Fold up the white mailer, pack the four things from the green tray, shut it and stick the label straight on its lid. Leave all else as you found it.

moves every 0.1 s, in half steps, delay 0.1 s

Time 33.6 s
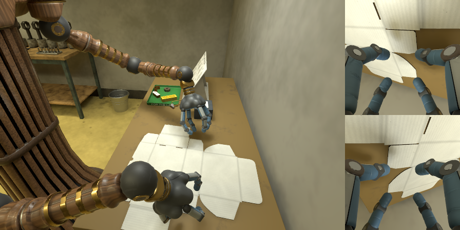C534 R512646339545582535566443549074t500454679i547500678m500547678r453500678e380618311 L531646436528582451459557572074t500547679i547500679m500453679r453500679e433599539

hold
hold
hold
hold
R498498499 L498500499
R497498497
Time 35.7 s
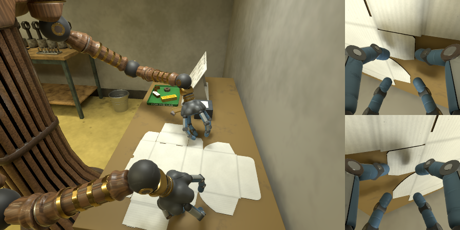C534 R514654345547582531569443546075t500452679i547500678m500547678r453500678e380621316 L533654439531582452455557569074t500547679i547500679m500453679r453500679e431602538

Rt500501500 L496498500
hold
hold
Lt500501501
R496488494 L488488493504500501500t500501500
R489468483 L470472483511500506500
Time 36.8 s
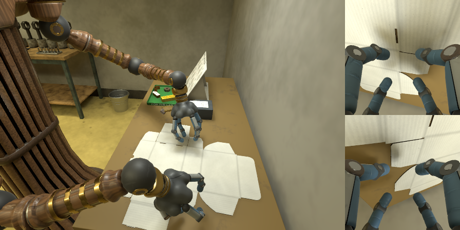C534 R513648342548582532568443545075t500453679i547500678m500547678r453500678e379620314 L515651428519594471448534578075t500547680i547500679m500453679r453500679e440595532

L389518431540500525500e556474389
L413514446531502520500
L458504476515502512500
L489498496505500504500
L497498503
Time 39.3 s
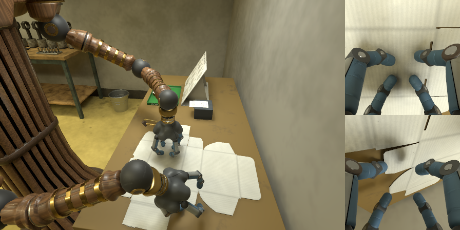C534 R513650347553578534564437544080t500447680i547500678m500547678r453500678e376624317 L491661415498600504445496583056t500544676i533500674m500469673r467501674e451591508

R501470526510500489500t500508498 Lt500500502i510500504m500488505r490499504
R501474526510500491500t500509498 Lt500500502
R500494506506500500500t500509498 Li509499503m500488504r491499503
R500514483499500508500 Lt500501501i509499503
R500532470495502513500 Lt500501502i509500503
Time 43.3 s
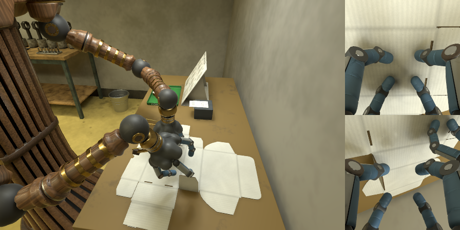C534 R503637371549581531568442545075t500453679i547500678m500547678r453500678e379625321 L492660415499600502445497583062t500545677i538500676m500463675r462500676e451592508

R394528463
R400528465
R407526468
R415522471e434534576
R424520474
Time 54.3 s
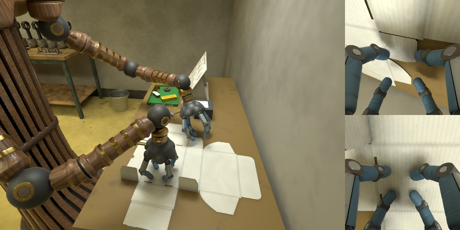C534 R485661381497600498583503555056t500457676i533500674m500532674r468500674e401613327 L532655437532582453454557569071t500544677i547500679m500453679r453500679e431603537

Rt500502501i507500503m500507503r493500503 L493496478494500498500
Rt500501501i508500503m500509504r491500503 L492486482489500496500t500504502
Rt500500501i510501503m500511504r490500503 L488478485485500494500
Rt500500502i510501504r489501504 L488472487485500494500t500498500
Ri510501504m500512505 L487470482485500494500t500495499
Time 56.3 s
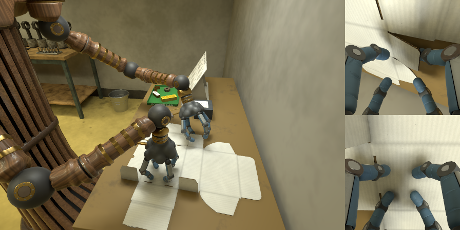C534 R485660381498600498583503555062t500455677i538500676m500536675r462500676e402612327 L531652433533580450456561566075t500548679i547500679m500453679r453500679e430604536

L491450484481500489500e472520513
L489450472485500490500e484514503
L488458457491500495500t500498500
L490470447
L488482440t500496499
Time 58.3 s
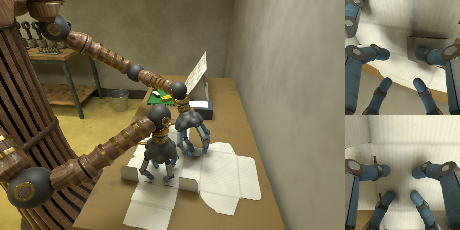C534 R485660381498600498583503555062t500455677i538500676m500536675r462500676e402613327 L526648405532582453454557568076t500549679i547500679m500453679r453500679e440602520

L491426507t500501500e517468517
L466460534t500497499
L436500564t500496499
L419522581
L413528585e414546577
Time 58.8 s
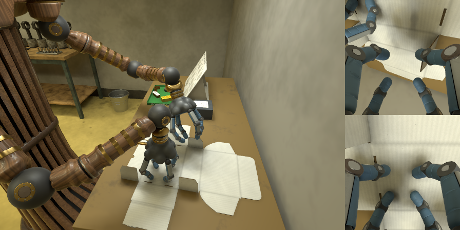C534 R485660381498600498583503555062t500455677i538500676m500536675r461500676e402613327 L516637414533582453455558568074t500547679i547500679m500453679r453500679e438600529

L413528585e410538575
L414528583e404536569
L415526579e413510579
L417526580e428472597
L416528584e429452606
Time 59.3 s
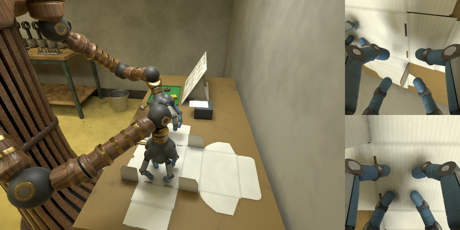C534 R485660381498600498583503555062t500455677i538500676m500536675r461500676e402613327 L492643437533581452455558568074t500547679i547500679m500453679r453500679e411610550

L414530583e413464589
L441520557e434484552
L476508519
L496504500
hold
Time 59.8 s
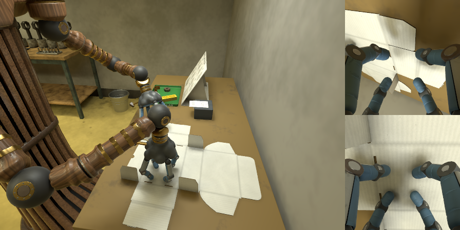C534 R485660381498600498583503555062t500455677i538500676m500537675r461500676e402612327 L477648451533581452455558568074t500547679i547500679m500453679r453500679e393604568

hold
hold
hold
L502500501
hold
hold
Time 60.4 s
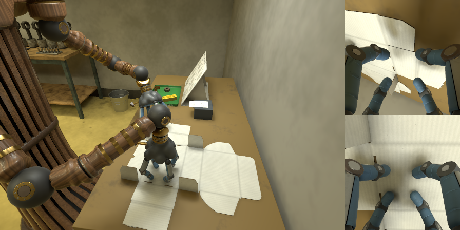C534 R485660381498600498583503555062t500455677i538500676m500537675r461500676e402612327 L477648452532582452455557568074t500547679i547500679m500453679r453500679e394604568

hold
L500528489
L499552480500502500500
L498538478
L495512479
L495506479
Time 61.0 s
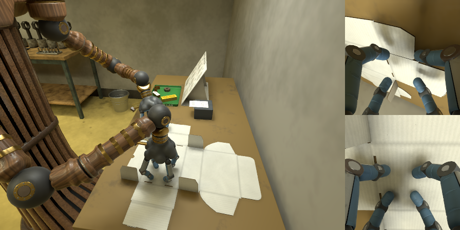C534 R485660381498600498583503555062t500455677i538500676m500537675r461500676e402612327 L477655449532582452455558568071t500543678i547500679m500453679r453500679e393606566

L495502479t500505502
L494494481494500498500t500505502
L493486485489500496500t500504502
L490478488487498495500t500502501
Rt500500501 L490472488485498494500
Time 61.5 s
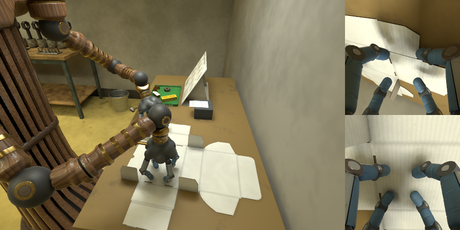C534 R485660381498600498583503555062t500454677i539499676m500537675r461499676e402612327 L477653447533581451457559568077t500550680i547500679m500453679r453500679e394607565

Rr494501502 L491468484485498494500t500495499
L491468479484500496500t500492499
Ri506501502m500508503 L488470474482500496500t500490498
Rt500501501i505501502m500507503r496501502 L490474475484498496500t500488498
Rt500502501i504501502m500506503r497501502 L496490492493498502500t500486497
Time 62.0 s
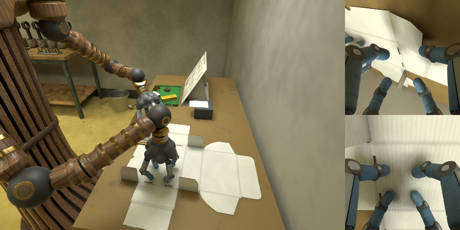C534 R485660381498600498583503556063t500454677i539499676m500537675r461499676e402612327 L476645446538574445461567563083t500556681i547500679m500453679r453500679e388608567

Rt500503501i503501502m500505503r498501502 L507512511502498507500t500487497
L513534522507498509500t500491498
Rt500502501r497500502 L512544524509498510500t500499500
Rt500501501i504500502m499506503r496500502 L507546509510500508500t500505501
Rt500500501i505501502m499507503r495500502 L502542490511500506500
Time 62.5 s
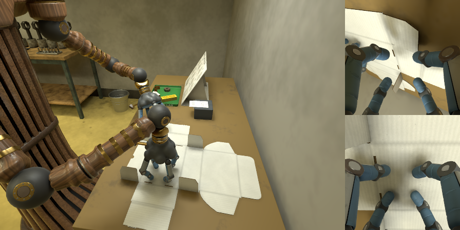C534 R485660381498600498583503555062t500455677i539499676m501537675r461500676e401612327 L477651450533579449456561566068t500541678i547500679m500453679r453500679e391606567

Rr494500502 L496526475t500504501
Ri506501502m499508503 L494506470
Rt500500501 L494494476498500499500t500505502
L491486478492500497500t500505502
L492468486486500491500
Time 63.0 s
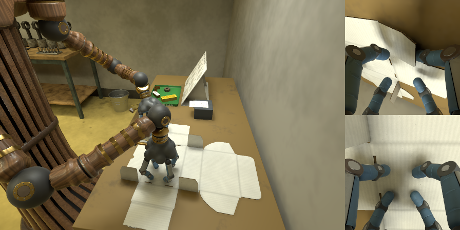C534 R485660381498600498583503556063t500455677i539499676m500537675r461500676e402612327 L476654446532582452455558568072t500544678i547500679m500453679r453500679e395607564

Rt500501501i505501502m499507503r496500502 L492454488481500489500t500502501
Ri504501502m499506503 L489450483481500489500
Rt500502501r497500502 L489452472485500490500
L488460457491500495500t500498499
L488470446t500497499
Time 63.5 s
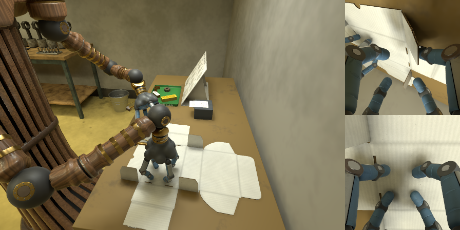C534 R485660381498600498583503556063t500455677i539499676m500537675r461500676e402612327 L474643441539570441461571559077t500550680i547500679m500453679r453500679e387610565

L488482440t500497499
Rt500501501r496500502 L488496440t500497499
L490510441505500504500t500497499
Rm499507503r495500502 L491524443511500506500
Ri505501502 L495538451515500510500
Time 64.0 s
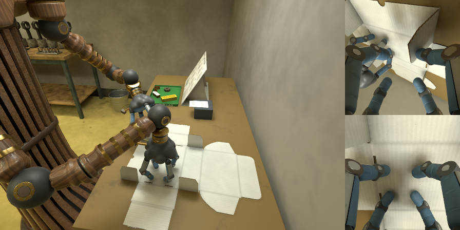C534 R485660381498600498583503556062t500455677i539499676m501537675r461500676e402612327 L471639426538571441461570559074t500547679i547500679m500453679r453500679e395616554

L498546461517498511500
L498550471515498510500
L499548480511500506500
L499528491506500502500
L501510498502500501500t500502500
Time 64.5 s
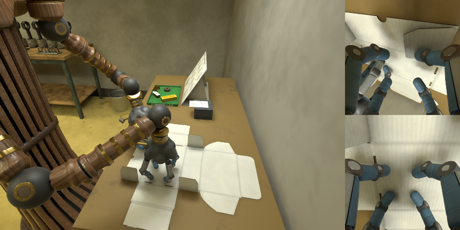C534 R485660381498600498583503556062t500455677i539499676m501537675r461500676e402612327 L470652416532581451455558568072t500545678i547500679m500453679r453500679e406619542

L501504498t500505502
Lt500507502
R501500498500500500500 Lt500508503
Lt500508503
Ri502500501m500505502r498500501 Lt500509503
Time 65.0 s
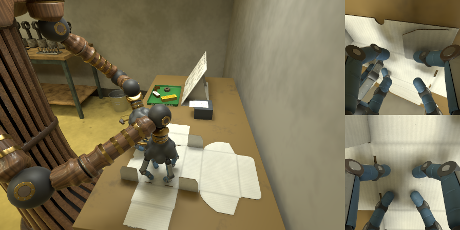C534 R485660381497600498583504556063t500455678i541500677m500538676r459500677e403612327 L470653416531582453455557569069t500542677i547500679m500453679r453500679e407619542

Lt500510504
Lt500511504
Lt500511504
Lt500512503
R498498499 Lt500512503
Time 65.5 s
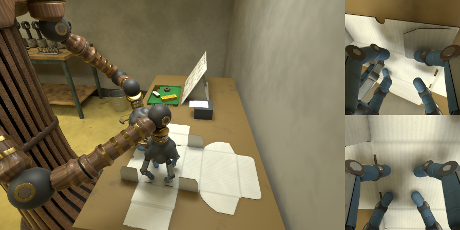C534 R486660381498600498583502556065t500456678i542500677m500540677r457500677e402613327 L470652416531582453454557569071t500543678i547500679m500453679r453500679e407619542

Lt500513503
Lt500513504
Lt500514504
L498496499t500503502i497500500m500505499r503500500
Rt500498500i502500500m500503501r498500500 L498468499t500494501i491500500m500510500r509500500
Rt500496500i505500501m500506501r495500501 L496436499t500488500i489500500m500512500r512500500
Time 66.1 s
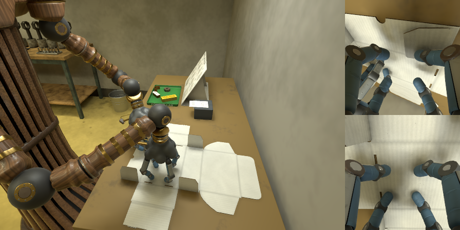C534 R486660381498600498583503556066t500456678i543500678m500542677r457500678e402612327 L470651416531582453455557569072t500546679i547500679m500454679r453500679e407619542

Rt500496501i506500501m500508502r494500501 L496420499t500486499i488500500m500512500r512500500
R499498504501500498500t500497501e501496496 L495418507503500499500t500494500i490500500m500506500r510500500
R499488515504500495500m500507502e509482482 L488418527511500500500t500495500i495500500m500505500r505500500
R501480537m500506501e529460479 L479430552520498499500t500499499i499500499m500502499r501500499
R510482576501502498500m500501500e553456513 L471466572524498498500t500493497i492500496m500510496r508500496
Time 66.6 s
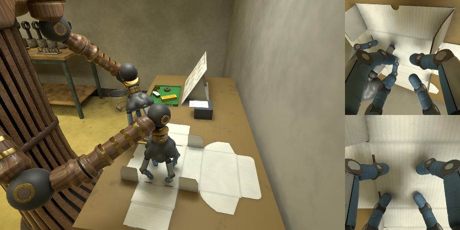C534 R486658382500600499583500556078t500451679i549500679m500549679r451500679e402611325 L469631419532584455455555570045t500532679i532500679m500468679r468500679e417613541

R515488597500502500500e555470546 L468510580527498497500t500499500i499500500m500501500r501500500
R508494565 L472558571529498498500t500496499i494500498m500506498r506500498
Rm500499500 L479578552525498501500t500492497i488500495m500512495r512500495
L487552523515498501500t500502501i502500501m500497501r498500501
R498500495 Lt500504502i505500503m500494503
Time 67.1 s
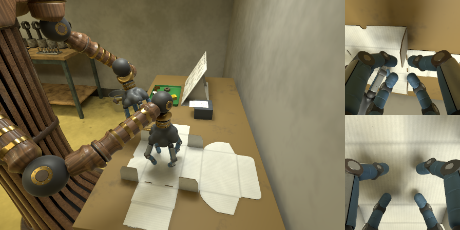C534 R488656399500600499584501555079t500451679i549500679m500550679r451500679e411604330 L462637438534591476454538580030t500526677i525500676m500477676r476500676e416607550

Lr492500504
L497500501502500501500
L497500501
hold
hold
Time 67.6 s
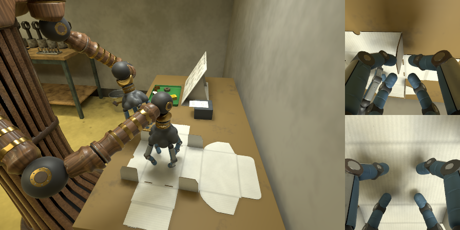C534 R488656398500600500584500555079t500451679i549500679m500550679r451500679e411605330 L462640439533592479453536581039t500529679i529500679m500471679r471500679e416607550

hold
R498496499
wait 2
R496500499
Rt500502500m500498500r501500500 Lt500499500i499500500m500501500
R497512497t500503499i498500499m500496499r503500499 L502512494t500495500i496500500m500505500r504500500
R496528494500498500500t500501500i500500501m500499500r501500500 L509532488
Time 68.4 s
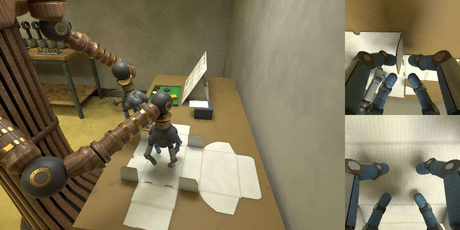C534 R488656398500600500584500555077t500452679i549500679m500549679r451500679e411605330 L462640439533592479453536581038t500529679i529500679m500471679r471500679e416607550

R496532494t500503499i498500499m500497499r503500499 L511544483500498500500t500495500i496500500m500505500r505500500e502508490
R497524497t500506498i492500498m500492497r508500498 L511546483t500495500i502500500m500505500r505500500
R497524497t500508498i489500497m500489497r511500497 L507530488t500495500m500505500r505500500
R499530497t500509498i489500497m500488497r511500497 L502512494t500495500m500506500r505500500
R500530500 Lt500495500m500506500r505500500
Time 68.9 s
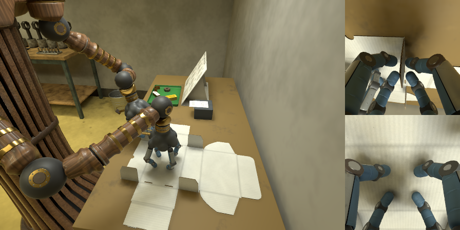C534 R487660397499600499583501555064t500456677i541500676m500540676r461500676e410606331 L464650435533592479453535581022t500520679i528500679m500479679r478500679e415609547

Rt500505500i498500500m500497500r502500500 Lt500495500m500506500r505500500
Rt500503501i502500502m500502502r497500502 Lt500495500m500506499r505500500
Rt500501501i505500502m500505503r494500502 Lt500495500m500506499r505500500
Rt500500501i506500502m500507503r493500502 Lt500495500m500506500r506500500
Ri507500502m500508503r492500502 L501498498t500500499m500501499r506500499
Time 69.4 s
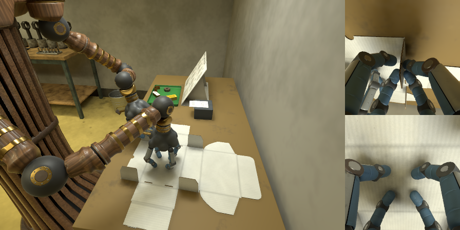C534 R487660397498600498583503555060t500456677i536500675m500535675r464500675e411606331 L465650435533592479453535581009t500514680i528500679m500486680r485500679e415609547

Rt500499502i508500503r492500503 L514494497502500507500t500501499m499500499r506500499
Rm500509504 L531486492505500517500t500493497i494500498m499510495r507500496
Ri508500503r493500503 L541482487504500523500t500486494i484500493m498519490r516499490
Rm500509504 L543484486505500525500t500480489i476500487m498527483r524499483
L545490487506500524500t500481488i480500488m495526482r524499483
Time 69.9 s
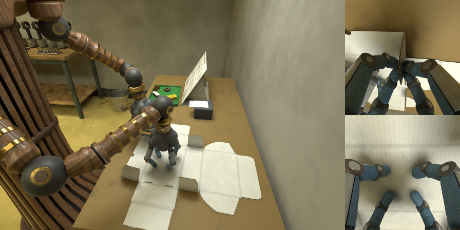C534 R487660397498600498583503555061t500456677i539500676m500537675r462500676e411606331 L471648434521596482449526582001t500511679i519500675m505490678r490501678e422607542

Rt500498501r493500502 L548494486504500523500i487500492m494525483
L548500486504498523500
Ri507499503 L548508486504498523500m493525483
L546516485502500522500
Rt500497502m501508503 L545524487502500522500
